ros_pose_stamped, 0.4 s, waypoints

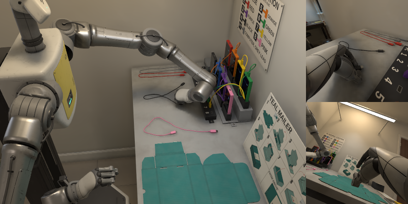R 274 -239 99, 84 31 -44, 47 -2 88, 9, tips 17 33 122, 18 68 124, 7 47 81, -11 44 71. L 626 277 3, 22 45 -87, 90 -43 0, 6, tips 17 -35 121, 19 -67 123, 7 -47 80, -11 -43 72. Base. Camera 398 -912 1025, 4 76 -65, 100 -8 -4
right_pose: {position: {x: 0.2745, y: -0.2386, z: 0.0990}, orientation: {x: 0.546, y: 0.649, z: 0.461, w: 0.262}}
right_gripper: {position: 0.0089}
right_thumb: {thumb_x: 0.0167, thumb_y: 0.0326, thumb_z: 0.1220}
right_index: {index_x: 0.0180, index_y: 0.0684, index_z: 0.1238}
right_middle: {middle_x: 0.0072, middle_y: 0.0470, middle_z: 0.0806}
right_ring: {ring_x: -0.0107, ring_y: 0.0438, ring_z: 0.0715}
left_pose: {position: {x: 0.6263, y: 0.2773, z: 0.0026}, orientation: {x: -0.817, y: -0.515, z: -0.220, w: 0.137}}
left_gripper: {position: 0.0061}
left_thumb: {thumb_x: 0.0171, thumb_y: -0.0346, thumb_z: 0.1212}
left_index: {index_x: 0.0189, index_y: -0.0669, index_z: 0.1228}
left_middle: {middle_x: 0.0065, middle_y: -0.0469, middle_z: 0.0801}
left_ring: {ring_x: -0.0107, ring_y: -0.0433, ring_z: 0.0717}
base: {forward: 0.0000, left: 0.0000, turn_left: 0.000}

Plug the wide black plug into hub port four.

right_pose: {position: {x: 0.2754, y: -0.2382, z: 0.0992}, orientation: {x: 0.546, y: 0.649, z: 0.460, w: 0.262}}
right_thumb: {thumb_x: 0.0169, thumb_y: 0.0327, thumb_z: 0.1220}
right_index: {index_x: 0.0179, index_y: 0.0683, index_z: 0.1238}
right_middle: {middle_x: 0.0071, middle_y: 0.0471, middle_z: 0.0807}
right_ring: {ring_x: -0.0108, ring_y: 0.0440, ring_z: 0.0712}
left_pose: {position: {x: 0.6257, y: 0.2769, z: -0.0050}, orientation: {x: -0.819, y: -0.513, z: -0.218, w: 0.138}}
left_gripper: {position: 0.0000}
left_thumb: {thumb_x: 0.0183, thumb_y: -0.0490, thumb_z: 0.1172}
left_index: {index_x: 0.0208, index_y: -0.0535, index_z: 0.1172}
left_middle: {middle_x: 0.0065, middle_y: -0.0469, middle_z: 0.0761}
left_ring: {ring_x: -0.0107, ring_y: -0.0434, ring_z: 0.0677}
base: {forward: -0.0001, left: -0.0001, turn_left: 0.000}
